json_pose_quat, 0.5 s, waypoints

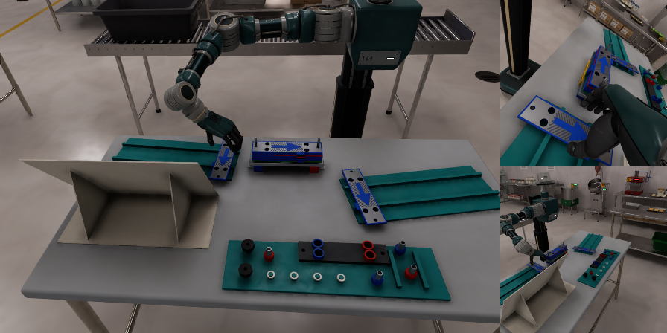R 378 -499 79, -13 1 -99, 7 100 0, 67, tips 15 6 125, 21 87 125, 4 87 125, -12 88 122, -27 89 109. Base. Camera 1254 -326 751, -75 -8 -66, -7 100 -4
{"arm": {"position": [0.378, -0.499, 0.079], "rotation": [0.067, -0.035, -0.997, -0.001], "gripper": 0.067, "thumb": [0.015, 0.006, 0.125], "index": [0.021, 0.087, 0.125], "middle": [0.004, 0.087, 0.125], "ring": [-0.012, 0.088, 0.122], "little": [-0.027, 0.089, 0.109]}, "base": [0.000, 0.000, 0.000]}

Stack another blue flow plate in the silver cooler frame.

{"arm": {"position": [0.380, -0.500, 0.028], "rotation": [0.059, -0.039, -0.998, 0.001], "gripper": 0.066, "thumb": [0.015, 0.005, 0.125], "ring": [-0.012, 0.089, 0.122]}}
